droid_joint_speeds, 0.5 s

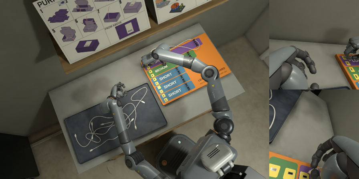R joints 85 64 -98 63 139 -46 -49, 699 -337 53, 0 1 -100, 70 71 1, 0, tips 17 36 108, 24 53 109, 6 45 64, -13 42 57. L joints 63 15 -30 58 77 -65 30, 693 -87 117, -40 -65 -64, -90 39 17, 9, tips 17 -29 108, 26 -65 109, 6 -44 75, -13 -40 67. Torso joints 586. Base. Camera 325 154 1508, 22 -19 -96, -78 -62 -5

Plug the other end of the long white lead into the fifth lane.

[-0.24, 0.15, 0.28, 0.13, 0.13, 0.11, -0.56, 1.00, 0.000, 0.000, 0.000, 0.000, 0.000, 0.000, 0.000, 0.000, 0.000, 0.000, 0.000, 0.000, 0.00, 0.00, 0.00, 0.00, 0.00, 0.00, 0.00, 0.90, 0.000, 0.000, 0.000, 0.000, 0.000, 0.000, 0.000, 0.000, 0.000, 0.000, 0.000, 0.000, 0.000, 0.000, 0.000, 0.000]
